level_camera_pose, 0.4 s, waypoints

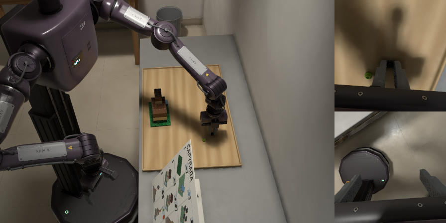R -279 1158 700, 0 100 0, -37 0 -93, 110. L 170 1262 1045, 0 100 0, 100 0 10, 14. Base. Camera 1286, -2 73 68, 100 3 0
R430790425500600500463500407110 L543815511500600500600500510014 B500500500

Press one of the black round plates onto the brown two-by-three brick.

L542815512500600500600500510000
